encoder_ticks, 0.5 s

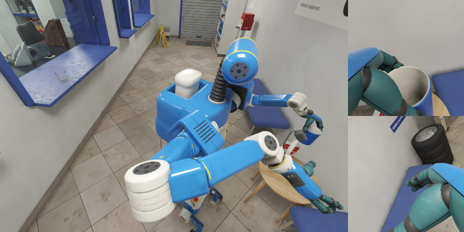R joints -29 116 60 144 -114 58 -11, 470 -166 1235, 63 69 -35, 64 -72 -28, 96, tips 15 -12 123, 21 106 124, 4 106 125. L joints 8 57 13 127 41 -87 77, 534 378 1031, 37 -32 -87, -71 -70 -4, 72, tips 15 0 125, 21 -86 126, 4 -88 126. Torso joints 598. Base. Camera 229 -606 1665, -42 63 -66, 81 59 4
1717,3370,2729,3689,748,2703,1923,96,15,-12,123,21,106,124,4,106,125,2134,2702,2190,3492,2516,1059,2930,72,15,0,125,21,-86,126,4,-88,126,598,0,0,2048

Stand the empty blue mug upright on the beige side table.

1721,3367,2727,3690,749,2705,1921,96,15,-12,123,21,106,124,4,106,125,2136,2703,2192,3494,2518,1056,2929,57,17,-31,126,20,-56,120,5,-72,124,546,0,0,2048
